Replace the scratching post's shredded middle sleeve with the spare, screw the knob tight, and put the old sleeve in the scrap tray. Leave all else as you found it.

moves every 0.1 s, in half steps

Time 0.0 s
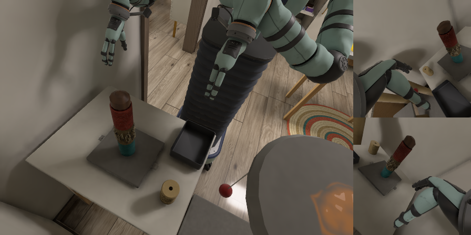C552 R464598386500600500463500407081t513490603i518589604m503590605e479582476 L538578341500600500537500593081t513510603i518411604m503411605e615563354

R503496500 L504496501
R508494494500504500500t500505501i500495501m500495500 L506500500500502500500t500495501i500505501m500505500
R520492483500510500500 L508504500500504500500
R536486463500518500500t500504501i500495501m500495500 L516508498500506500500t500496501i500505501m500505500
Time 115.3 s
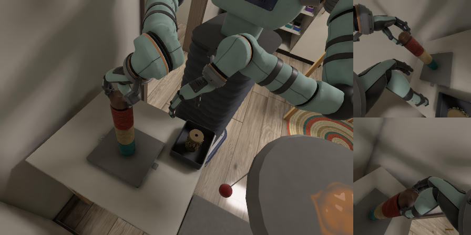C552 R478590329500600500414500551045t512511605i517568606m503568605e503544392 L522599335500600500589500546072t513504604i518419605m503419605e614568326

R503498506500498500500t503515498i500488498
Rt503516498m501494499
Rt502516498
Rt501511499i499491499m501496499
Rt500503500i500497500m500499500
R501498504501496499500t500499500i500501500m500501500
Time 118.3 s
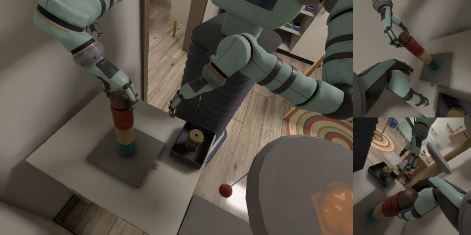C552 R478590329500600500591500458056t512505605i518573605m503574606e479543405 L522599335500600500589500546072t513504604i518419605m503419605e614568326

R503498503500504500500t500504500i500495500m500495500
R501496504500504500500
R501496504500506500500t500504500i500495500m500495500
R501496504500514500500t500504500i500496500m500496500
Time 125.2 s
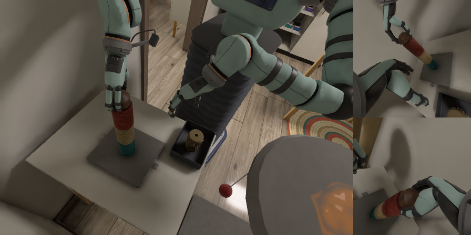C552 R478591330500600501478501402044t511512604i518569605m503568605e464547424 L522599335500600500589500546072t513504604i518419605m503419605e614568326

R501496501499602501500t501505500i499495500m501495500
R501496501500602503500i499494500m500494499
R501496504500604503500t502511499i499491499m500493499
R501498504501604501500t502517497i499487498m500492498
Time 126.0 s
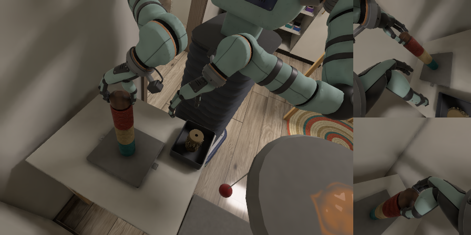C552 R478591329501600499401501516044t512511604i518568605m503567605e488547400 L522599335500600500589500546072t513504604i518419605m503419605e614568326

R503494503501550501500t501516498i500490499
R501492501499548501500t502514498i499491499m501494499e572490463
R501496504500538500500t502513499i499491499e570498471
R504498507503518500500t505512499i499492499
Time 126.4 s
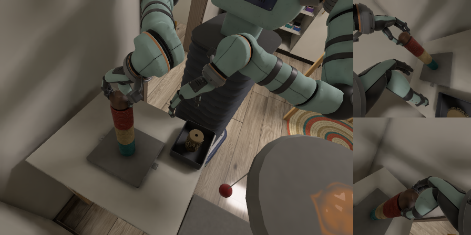C552 R478591329501600499413501549045t510510604i518568605m504568606e502545393 L522599335500600500589500546072t513504604i518419605m503419605e614568326

R504498507m500494499
R503498506501500501500
Rt502514498i499490499m500493498
Rt502515498
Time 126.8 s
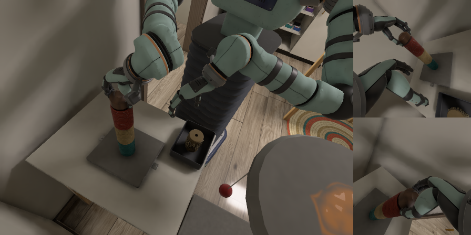C552 R478591329500600500414500550045t512510604i518568605m503568605e503545392 L522599335500600500589500546072t513504604i518419605m503419605e614568326

Rt501508499i500494499m500496499
R503496506500498500500t500501500i500499500m500500501
R503496506500496500500t500499500i500501500m500501500
R501496504500496500500t500498500i500501500m500502500
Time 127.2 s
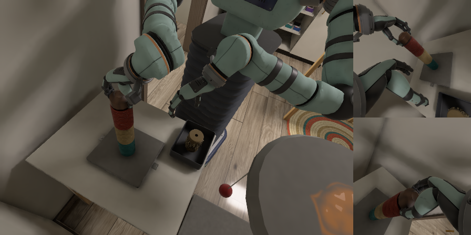C552 R478591329500600500413500549047t512510604i518570605m503569606e503546393 L522599335500600500589500546072t513504604i518419605m503419605e614568326

R501498504500478500500t500498500i500502500m500502500
R500496506500440503500t500497500i500502500m500502500e438548543
R500496506500410503500t500496500i500504500m500504500
R502500507500398503500t500496500i500503500
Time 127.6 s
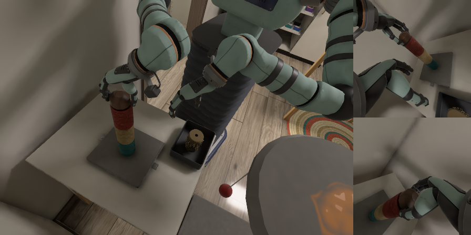C552 R478590329498600499402499520052t512507604i518572605m503571606e491554401 L522599334500600500589500546072t513504604i518419605m503419605e614568326

R502500507501396504500t500498500i500501500
R500498506503394503500m501500500
R500496503503394503500t501500500
R500496503503394503500
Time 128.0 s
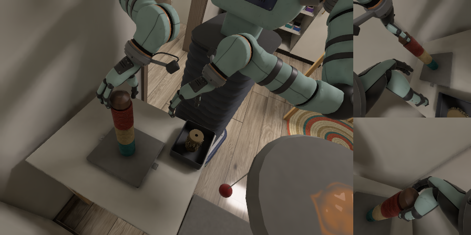C552 R479591330495600499423496437056t512505604i518574605m504574606e474555416 L522599335500600500589500546072t513504604i518419605m503419605e614568326

R499496501503394500500
R499496501504394499500
R499494501504396499500
R497494500503396497500
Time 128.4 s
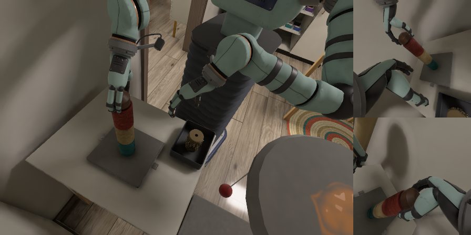C552 R479591330495600500483499402056t513505604i518574605m504574606e465551425 L522599335500600500589500546072t513504604i518419605m503419605e614568326

R496494499503394494500
R496494499503396494500
R499492499501398496500
R501494499501402496500
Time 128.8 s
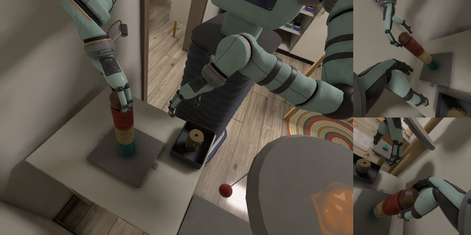C552 R478591330498600500565501424056t513505604i518574605m504574606e469549418 L522599335500600500589500546072t513504604i518419605m503419605e614568326

R503494500501412496500
R504494501501446499500
hold
hold
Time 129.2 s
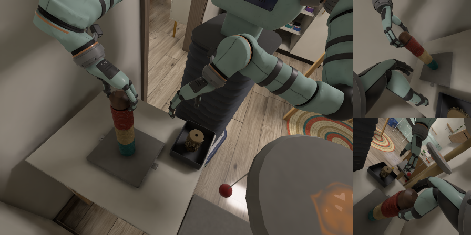C552 R478591329500600500591500458056t513505604i518574605m504574606e479543405 L522599334500600500589500546072t513504604i518419605m503419605e614568326

hold
R500498506
R501498504500500500500
Rt500505500i500494500m500495499
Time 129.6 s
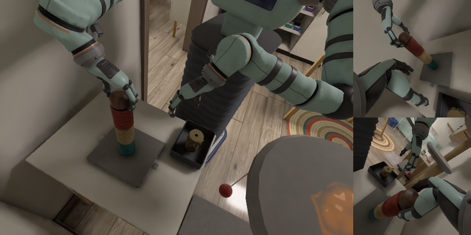C552 R478591330500600500591500458056t513505604i518574605m504574606e479543405 L522599335500600500589500546072t513504604i518419605m503419605e614568326

R503496503500502500500
R503496503500504500500t500505500m500495500
R501496504500504500500t500501500i500499500m500499500
R501496504500510500500t501514499i500491500m500497500
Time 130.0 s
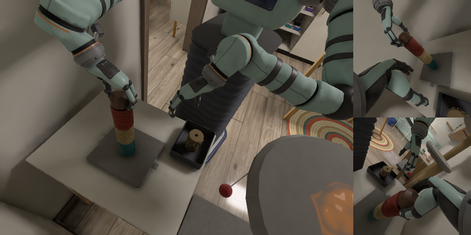C552 R478591329500600500590500456048t513508604i518569605m504569605e478543406 L522599335500600500589500546072t513504604i518419605m503419605e614568326

R501496504500518500500t502528494i499482497m500492498
R501496504500542500500t504538489i499475494m500488497
R501498504500574500500t504535490i499477494
R501498504497594500500t504531492i499478495m500489498
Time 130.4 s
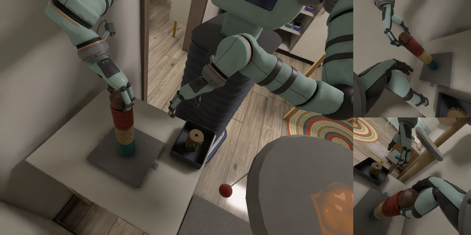C552 R478591329499600501570501429043t512511604i518567605m504567605e470548416 L522599335500600500589500546072t513504604i518419605m503419605e614568326

R501496504497600500500t503525495i499482497m500491499
R501496504499602499500t503518497i499487498m500494499
R503498503499602499500t503513499i499490499m500495500
R503498503499602499500t503509499i499492499m500496499
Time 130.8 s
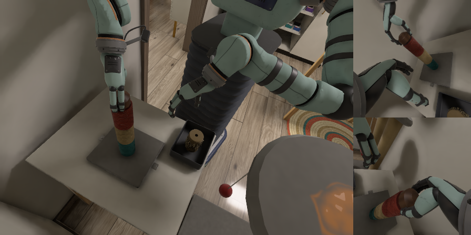C552 R478591330500600501511501401044t512511604i518568605m503568605e464547425 L522599335500600500589500546072t513504604i518419605m503419605e614568326

R503498503500602500500t502507499i499493499m500497499
R503498503500602500500t502505500i500494500
R503498503499604501500t502508499i500490499m501495499
R501496501500604503500t502514498i500486498m501493499
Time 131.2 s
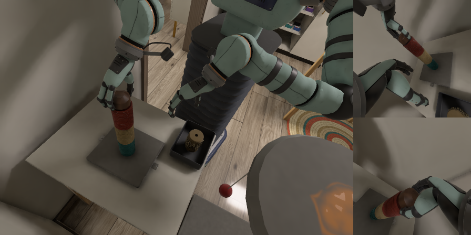C552 R478591330501600499431501428046t513511604i518569605m503569605e469548418 L522599335500600500589500546072t513504604i518419605m503419605e614568326

R501496501501602501500t502522496i499481497m500490499
R503496503501602501500t502525495i499481497
R503496503503604503500t502523495i499483497
R503496503503590503500t501521497i499485498m501493499
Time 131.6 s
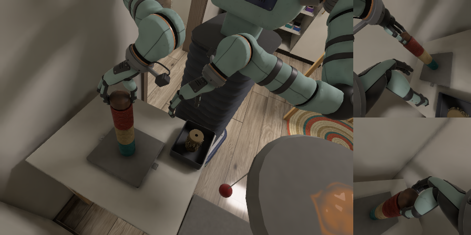C552 R478591329501600499400501497044t513511604i518567605m503567605e484548404 L522599335500600500589500546072t513504604i518419605m503419605e614568326

R503496503501568501500t501518497i499487498m501495499
R503496503501554501500t502515498i499489499
R501492501499550501500t502512499i499491499m500496499e573490462
R501494504500540500500t503509499i499493499m500497499e574498469
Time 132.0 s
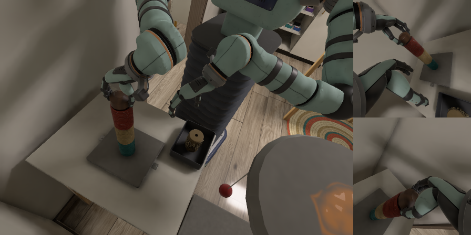C552 R478590329500600499409501542045t510510604i518568605m503568606e498545395 L522599335500600500589500546072t513504604i518419605m503419605e614568326

R504498507503522500500
Rt505512499i499492499m501496499
Rt503515498i499488499m501494499
Rt503520497i499484498m501492499
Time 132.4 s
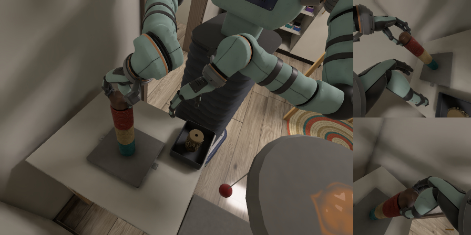C552 R478591329500600499414501551045t513511604i518568605m503568605e503545392 L522599335500600500589500546072t513504604i518419605m503419605e614568326

Rt502512499i499491499m500495499
R501498504501498501500t500502500i500499500m500499500
R501498504501496501500t500499500i500502500m500502500
R503496506500496500500t500498500i500502500m500502500
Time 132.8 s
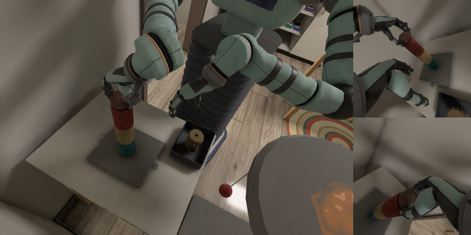C552 R478591329500600500413500549047t513510605i518570605m503569605e503545392 L522599335500600500589500546072t513504604i518419605m503419605e614568326

R501496504500480500500t500498500i500502500m500503500
R500496503499444501500t500497500i500502500m500503500
R500498506500412503500t500496500i500503500m500504500e415556562
R500498508501398504500t500497500i500503500
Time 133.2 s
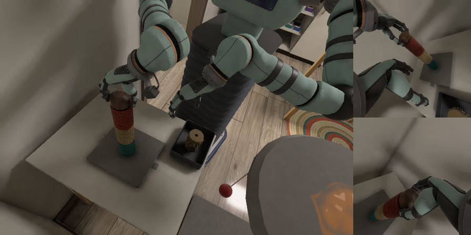C552 R478590329498600499401498513053t513507605i518572605m503572605e492554401 L522599334500600500589500546072t513504604i518419605m503419605e614568326

R500498508501396504500i500501500m500501500
R500498506501394504500
R501498504503394503500e422484566
R501496501504394501500
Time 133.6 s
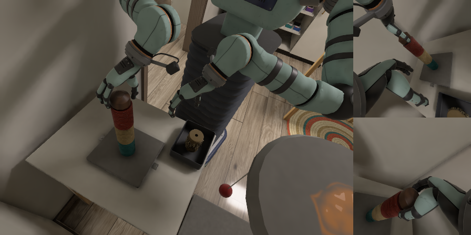C552 R479591330495600499416496446056t513505605i518574605m503574605e474555416 L522599335500600500589500546072t513504604i518419605m503419605e614568326

R499496501504394499500
R499496501504394499500
R499494501503394500500
R499494501503394497500
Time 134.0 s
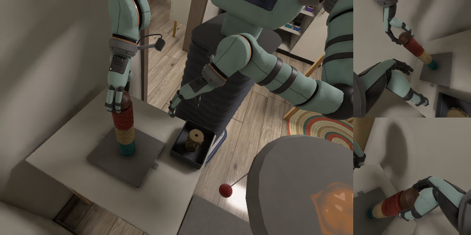C552 R479591330495600500490499400056t513505605i518574605m503574605e465551425 L522599335500600500589500546072t513504604i518419605m503419605e614568326

R497494500504396496500
R496494499503396494500
R499494499503396494500
R501496499501402496500
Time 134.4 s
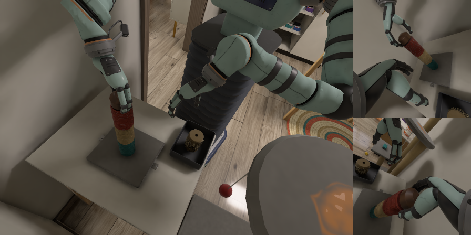C552 R478591330497600500557502418056t513505605i518574605m503574605e469548418 L522599335500600500589500546072t513504604i518419605m503419605e614568326

R501494499501412496500
R504494501500444497500
R506496503500480500500
hold
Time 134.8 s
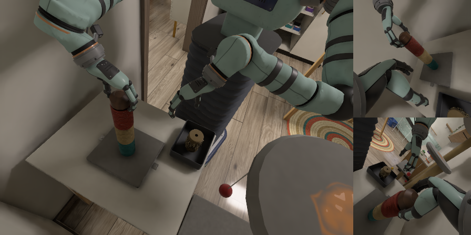C552 R478591329501600499591499458056t513505605i518574605m503574605e478543406 L522599334500600500589500546072t513504604i518419605m503419605e614568326

R499496507
hold
hold
Rt500502500i500498500m500498500
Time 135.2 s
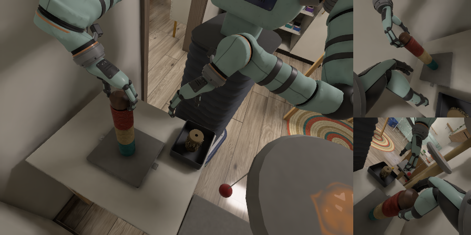C552 R478591330500600500591500458056t513505605i518574605m503574605e478543406 L522599335500600500589500546072t513504604i518419605m503419605e614568326

R503496503500502500500t500505500i500495500m500495500
R503496503500504500500
R501496504500506500500t500505500i500495500m500495500
R501496504500514500500t500503500i500499500m500499500
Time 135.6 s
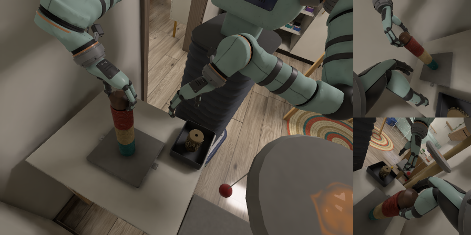C552 R478591329500600500589500455048t512509605i518569605m503569606e478543406 L522599335500600500589500546072t513504604i518419605m503419605e614568326

R501498504500528500500t501517498i500490499m500495499
R501496504500558500500t503531493i499481497m500491498
R501496504500586500500t504537489i499476495m501488497
R501496504497598500500t504533491i499479495m501490497
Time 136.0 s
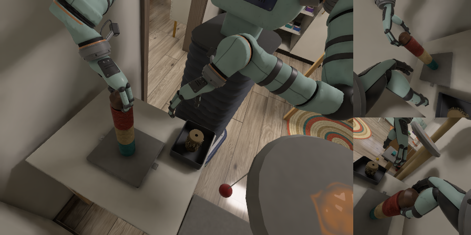C552 R478591329499600501563501423043t511512604i518568605m503568605e469548418 L522599335500600500589500546072t513504604i518419605m503419605e614568326

R503496503497602500500t504529493i499479496m501489498
R503496503499602499500t504522495i499484497m500491498
R503498503499600499500t504516497i499488498m500493499
R503496503500602500500t504511499i499490499m500495499
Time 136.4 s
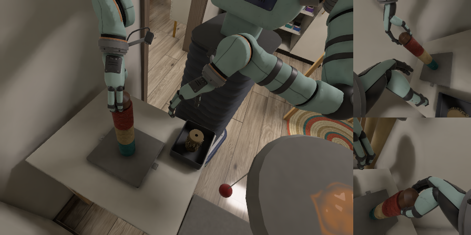C552 R478591330500600501492501400044t512512604i518569605m503568605e464547425 L522599335500600500589500546072t513504604i518419605m503419605e614568326

R503496503500604500500t503508499i499492499m501496499
R503496503499602501500t502506500i499493500m501496500
R503496503500602503500t502505500i499494500m500497500
R504496501500602503500t501509499i499491499m500495499
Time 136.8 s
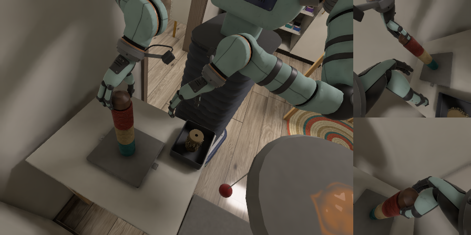C552 R478591330501600500424501435045t513511605i518569605m503568606e470547416 L522599335500600500589500546072t513504604i518419605m503419605e614568326

R501496501501604501500t501515498i499487499m500493499
R501496501501602501500t501522496i500483497m501491498
R503496503503598503500
R503496503503578503500t502521497i500486498m501493499
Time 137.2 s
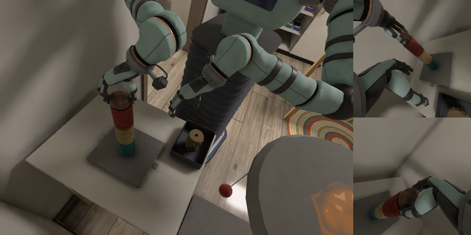C552 R478591330501600499400501506044t512511605i518568605m503567605e485547402 L522599335500600500589500546072t513504604i518419605m503419605e614568326

R503496503501558501500t502519497i499488498m500494499
R501494501500548500500t503517498i499489499
R500492500499546501500t503515498i499490499m500495499e576496465
R501496504501534501500t504513498i499491499e572504472
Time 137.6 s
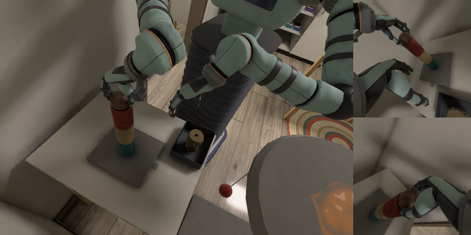C552 R478590329500600498410501544045t510510605i518568605m503568606e499545394 L522599335500600500589500546072t513504604i518419605m503419605e614568326

R506500508504516501500t506513499i499492499
R504500507
Rt502514498i499489499
Rt502516498i499488499m501493499
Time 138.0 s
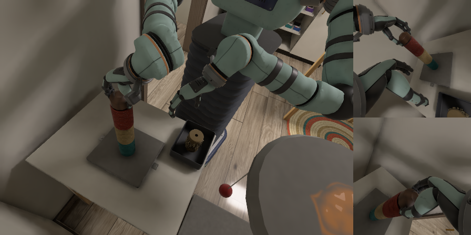C552 R478591329500600499414500551045t513511605i518568605m503568605e503545393 L522599335500600500589500546072t513504604i518419605m503419605e614568326

R503498506501498499500t501508499i500494499m500497499
Rt499500500i500501500m500501500
R501500504500496500500t500499500i500501500
R501498504500494500500t500498500i500502500m500502500
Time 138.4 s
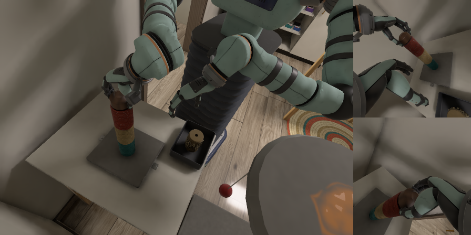C552 R478591329500600499413500549047t513510605i518570605m503569605e502545393 L522599335500600500589500546072t513504604i518419605m503419605e614568326

R501496504501472499500t500498500i500502500m500502500
R500496506503434500500t500497500i500503500m500503500e436546543
R500498506503406497500t500496500i500503500m500504500
R502500507504396496500i500502500m500503500
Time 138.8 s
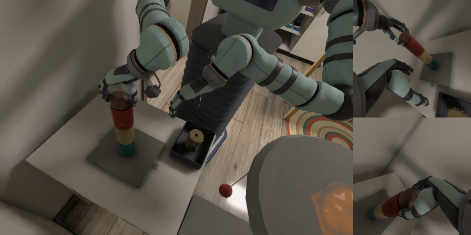C552 R478591329500600501402500517052t513507605i518573605m503572605e491553401 L522599335500600500589500546072t513504604i518419605m503419605e614568326

R500498506503394497500
R499496504503396494500m501500500
R500496503501394493500i500499500
R499496501500394494500
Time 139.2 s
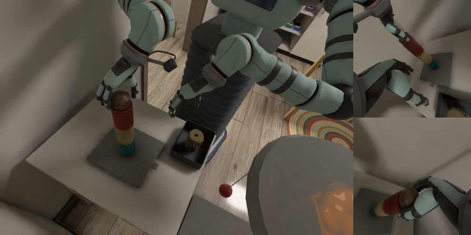C552 R479591330501600505425504434056t513505605i518574605m503574605e475555415 L522599335500600500589500546072t513504604i518419605m503419605e614568326

R499496501497396494500
R499496501494396494500t499500500
R497494503493396496500
R497494503494396497500
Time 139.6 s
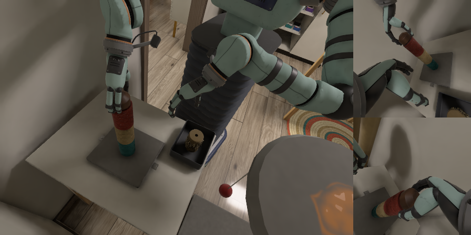C552 R479591330500600504495504400056t513505605i518573605m504574605e467554424 L522599335500600500589500546072t513504604i518419605m503419605e614568326

R497496500494396497500
R499496499496396499500
R501494499496420499500
R503494500496462499500
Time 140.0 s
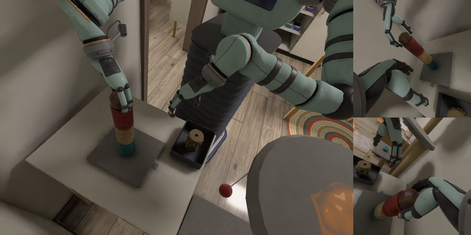C552 R478591330500600500562500422056t512505605i518573605m504574605e470552418 L522599335500600500589500546072t513504604i518419605m503419605e614568326

hold
hold
hold
Rt500505500i500495500m500495500
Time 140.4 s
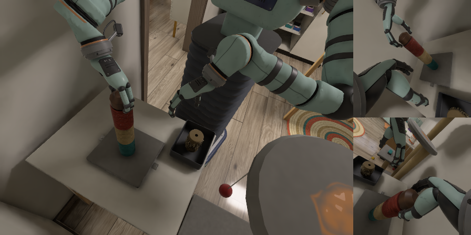C552 R478591330500600499566500425056t512505605i518573605m504574605e471552418 L522599335500600500589500546072t513504604i518419605m503419605e614568326

R501498501500502500500
R501498501500504500500i500495500m500495500
R500496503500506500500t500504500i500499500m500496500
R500496503500514500500t500507500i500495500
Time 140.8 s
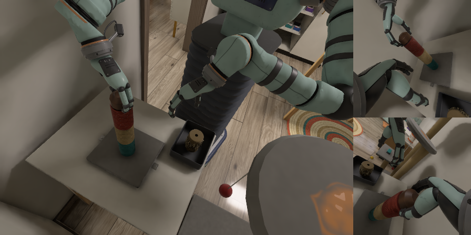C552 R478591329500600500564500423048t513508605i518569605m504569606e470552418 L522599335500600500589500546072t513504604i518419605m503419605e614568326

R500496503500528500500t502521496i499486498m500493498
R500496503501556501500t503534491i499477495m500489497
R500498503500582500500t504536489i499476494m500487496e482510533
R501496504500594500500t504533491i499476495m500487497
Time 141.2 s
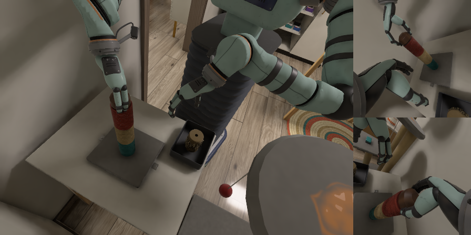C552 R478591329500600500528500404044t512512604i518568605m503568605e467553424 L522599335500600500589500546072t513504604i518419605m503419605e614568326

R501496504500596500500t503527493i499480496m500489498
R503498503500596500500t503520496i499484498m501492499
R503496503500596500500t503514498i499488499m501494499e525514474
R501496504500598500500t504510499i498491499m501495499
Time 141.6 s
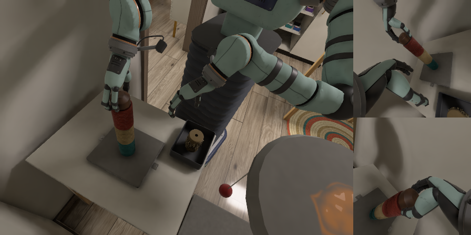C552 R478591329500600501466501406044t510512604i519568605m503568605e469555423 L522599335500600500589500546072t513504604i518419605m503419605e614568326

R503496503500598500500t505507499i498493499m500496499
R503496503501598501500t507505500i498494500m500497500
R503496503501598501500
R504496501501598501500t507511499i499491499m500496499
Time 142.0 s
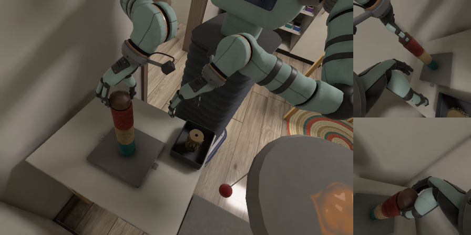C552 R478591330501600499411501454045t512510604i518568606m504567605e480557411 L522599335500600500589500546072t513504604i518419605m503419605e614568326

R504498501503594503500t504518498i499488498m500495499
R504498501503580503500t504524496i499485497m500493498
R504498504503562503500t503524496i499485498m500492499
R504498507501536501500t506522497
